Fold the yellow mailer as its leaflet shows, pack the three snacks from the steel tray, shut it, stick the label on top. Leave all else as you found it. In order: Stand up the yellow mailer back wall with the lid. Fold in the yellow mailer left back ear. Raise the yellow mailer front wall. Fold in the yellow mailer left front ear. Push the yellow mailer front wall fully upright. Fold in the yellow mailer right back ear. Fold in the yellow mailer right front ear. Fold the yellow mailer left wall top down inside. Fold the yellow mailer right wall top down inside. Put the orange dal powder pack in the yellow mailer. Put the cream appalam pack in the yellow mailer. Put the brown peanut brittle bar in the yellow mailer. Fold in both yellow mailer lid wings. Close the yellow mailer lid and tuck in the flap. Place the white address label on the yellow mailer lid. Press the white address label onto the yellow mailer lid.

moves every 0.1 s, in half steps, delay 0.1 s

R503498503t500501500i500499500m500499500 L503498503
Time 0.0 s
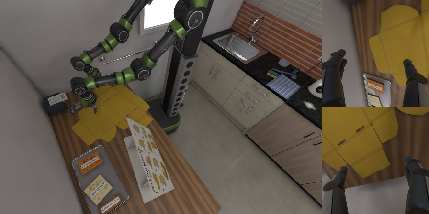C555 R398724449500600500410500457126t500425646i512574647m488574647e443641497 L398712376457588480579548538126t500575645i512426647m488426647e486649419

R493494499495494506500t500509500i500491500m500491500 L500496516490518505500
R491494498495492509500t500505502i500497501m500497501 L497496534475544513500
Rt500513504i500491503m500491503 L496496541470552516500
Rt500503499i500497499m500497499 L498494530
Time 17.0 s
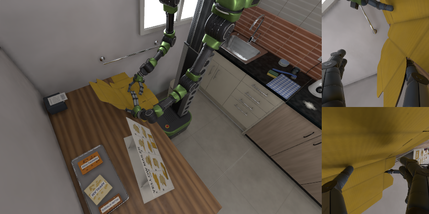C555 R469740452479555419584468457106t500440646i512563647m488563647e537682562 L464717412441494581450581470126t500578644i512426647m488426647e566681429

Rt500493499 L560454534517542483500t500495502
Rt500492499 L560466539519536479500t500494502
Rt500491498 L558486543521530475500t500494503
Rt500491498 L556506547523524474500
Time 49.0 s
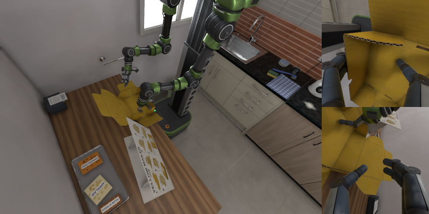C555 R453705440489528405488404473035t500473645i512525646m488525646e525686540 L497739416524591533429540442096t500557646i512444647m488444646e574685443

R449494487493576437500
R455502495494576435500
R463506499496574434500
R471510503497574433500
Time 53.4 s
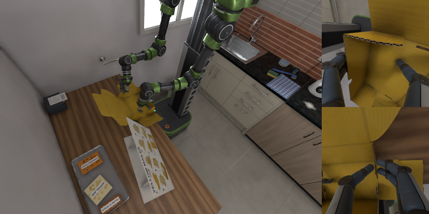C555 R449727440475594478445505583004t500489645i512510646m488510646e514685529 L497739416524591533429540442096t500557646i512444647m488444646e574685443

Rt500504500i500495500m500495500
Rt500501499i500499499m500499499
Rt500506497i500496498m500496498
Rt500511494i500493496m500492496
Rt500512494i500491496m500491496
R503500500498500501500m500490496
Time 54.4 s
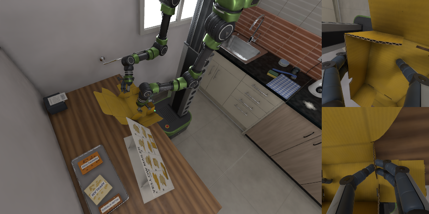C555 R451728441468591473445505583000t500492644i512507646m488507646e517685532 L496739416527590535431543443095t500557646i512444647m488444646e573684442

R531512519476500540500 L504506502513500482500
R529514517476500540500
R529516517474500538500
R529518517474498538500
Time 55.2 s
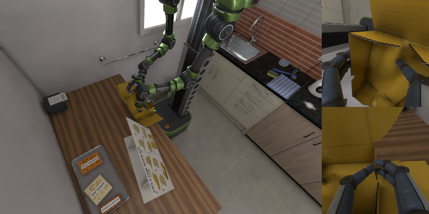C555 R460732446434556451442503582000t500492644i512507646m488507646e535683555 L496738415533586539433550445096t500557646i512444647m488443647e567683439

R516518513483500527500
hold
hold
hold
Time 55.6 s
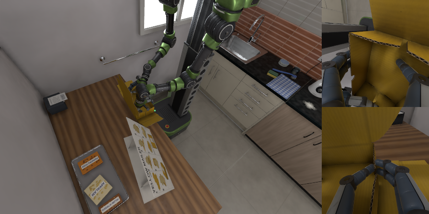C555 R462735448426542446442503581000t500492644i512507646m488507646e537682560 L496738415533586539433550445096t500557646i512444647m488443647e567683439

R502498499500500500500
hold
hold
hold
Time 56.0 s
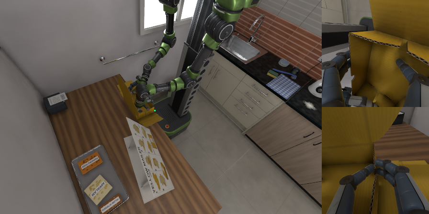C555 R462735448426542447442503582000t500492644i512507646m488507646e537682560 L496738415533586539433550445096t500557646i512444647m488443647e567683439

hold
hold
R503498500
R504498499
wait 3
R503500500500500503500
R503500503498500504500
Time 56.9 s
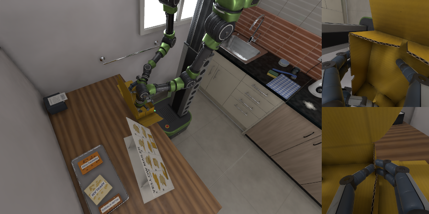C555 R462735447427542446442503582000t500492644i512507646m488507646e537682560 L496738415533586539433550445096t500557646i512444647m488443647e567683439

R504500502497500505500
R503500503497500505500
R504500502497500505500
hold
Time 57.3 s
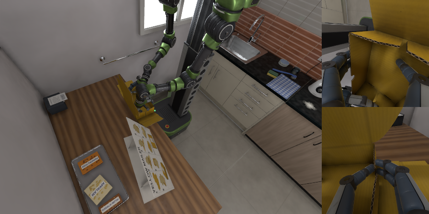C555 R462735447426539446442502582000t500492644i512507646m488507646e537682560 L496738415533586539433550445096t500557646i512444647m488443647e567683439

hold
hold
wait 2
R503498500498500501500t500510496i500490496m500491496
R503498500498500504500
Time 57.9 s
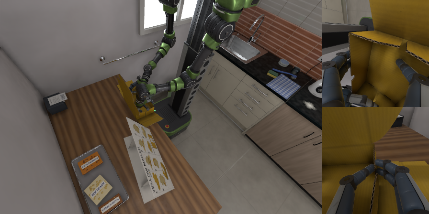C555 R462735448425538446442502582000t500492644i512507646m488507646e537682560 L496738415533586539433550445096t500557646i512444647m488443647e567683439

hold
R503498500498500504500
hold
hold
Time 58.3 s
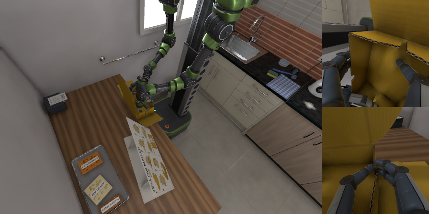C555 R462735448424536446442502582000t500491645i512507646m488507646e537682560 L496738415533586539433550445096t500557646i512444647m488443647e567683439

hold
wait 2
R501500502498500504500
R501500502497500505500
hold
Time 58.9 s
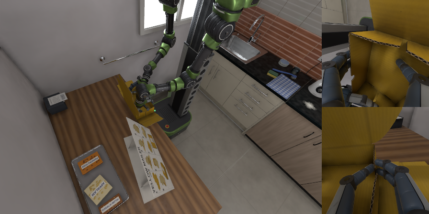C555 R462735448424536445442502582000t500491645i512507646m488507646e537682560 L496738415533586539433550445096t500557646i512444647m488443647e567683439

R503500500498500504500
hold
hold
hold
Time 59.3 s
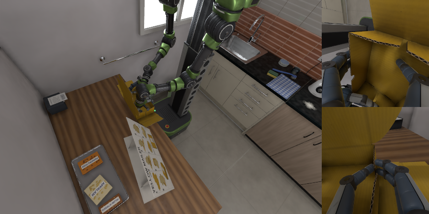C555 R462735448424535445442503582000t500491645i512507646m488507646e536682560 L496738415533586538433550445096t500557646i512444647m488443647e567683439

Rt500513494i500489494m500491496 L504508505500500497500
Rt500518491i500485492m500487494 L501504507495500504500t500504500i500498500m500499500
Rt500518490i500484491 L496502508492502509500t500508500i500493500m500495500
Rt500518490m500486493 L495488509492502512500t500510500i500490500m500492500
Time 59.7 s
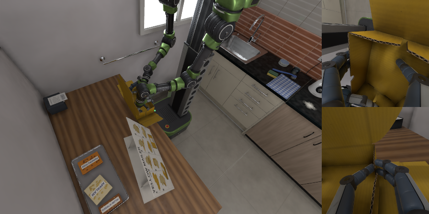C555 R462735448424535445442503582000t500492645i512506646m488507646e536682560 L496738415532588536432548444097t500557646i512444647m488442646e568683440

L502446506495502509500t500510499m500492500
L515398503499498506500m500495500
L525366493498494504500
L532362482495484507500
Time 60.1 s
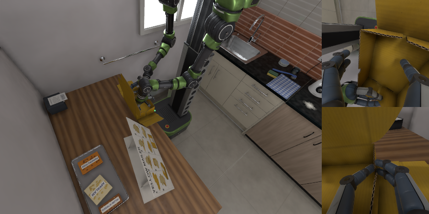C555 R463735448424534445442502581000t500492644i512506646m488507646e537682560 L496728416527590533429542443116t500567645i512435647m488434647e571684442

L543388455488460510500
L556418432482436512500
L569442416480416513500
L575456411483410514500
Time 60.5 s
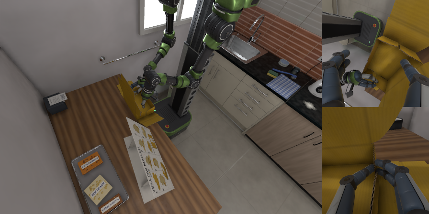C555 R463735448424534445442502582000t500492644i512506646m488507646e537682560 L503709408513594531444533424116t500568645i512435647m488434647e574685442

L581476396495410509500
L584498381511416507500
L587520369525420506500
L586532364535424508500
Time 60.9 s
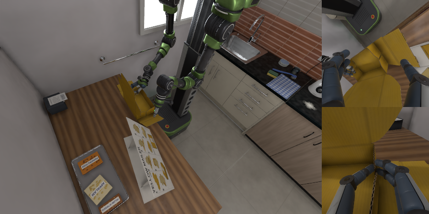C555 R463735448424534445442502582000t500492644i512506646m488507646e536682560 L516706390491595531487530405116t500568645i512435647m488434647e580685443

L583536367539426507500
L581540374539430507500
L570554392536436507500
L558574415531444506500
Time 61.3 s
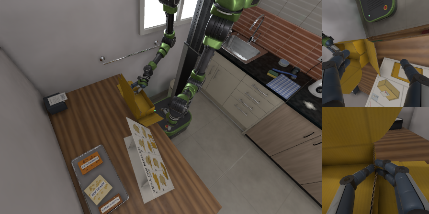C555 R463735448424534445442502581000t500492644i512506646m488507646e537682560 L529712368470585544524551418116t500568645i512435647m488434647e578684432

L532604454520464502500
L510620487508482501500
L498594507
L496552511t500499500
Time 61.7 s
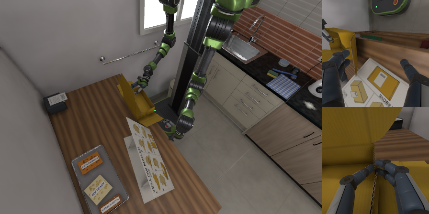C555 R463735447424534445442502581000t500492644i512506646m488507646e537682560 L534729360459578547539562431116t500568645i512435647m488434647e579683426

hold
hold
hold
hold
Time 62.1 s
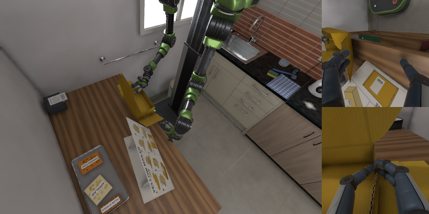C555 R463735447424534445442502582000t500492644i512506646m488507646e536682560 L534733361459579546539561431115t500567645i512435647m488434647e580683428

hold
L503498503
L504496505
hold
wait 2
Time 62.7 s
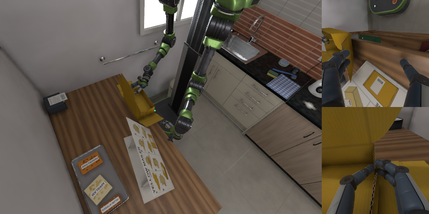C555 R463735447424534445442502582000t500492644i512506646m488507646e536682560 L534733361459579546539561431115t500567645i512435647m488434647e580683428

R498498501 L495508522487496490500t500497500i500501499m500503500
R497498500498500504500t500521488i500482490m500484492 L485512543476494483500t500494500i500504499m500505500
R497496500i500481490m500483492 L475504561483494488500i500504500m500505500
R498496501497500505500 L467486565500498500500t500494500i500505500m500505500
R498496501 L460470565518502513500t500494500i500506500m500505500
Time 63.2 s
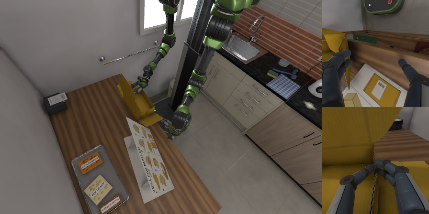C555 R462735447423533445442502581000t500492644i512506646m488507646e536682560 L532734366463585538544552427106t500562645i512438646m488438647e581685436

L456464563525504518500t500494500m500505500
L448460563519504518500t500494500i500505500m500505500
L444460561507502512500t500494500i500506500m500505500
L437462559495500507500t500494500i500506500m500505500
